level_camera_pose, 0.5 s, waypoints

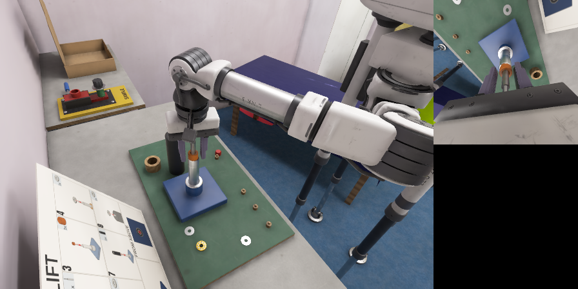R -39 432 440, -1 100 1, -97 0 -24, 38. Base. Camera 606, 3 67 74, 100 -4 0
R490608360499600501403500476038 B500500500

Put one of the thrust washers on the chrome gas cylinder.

R490598360499600501403500476038
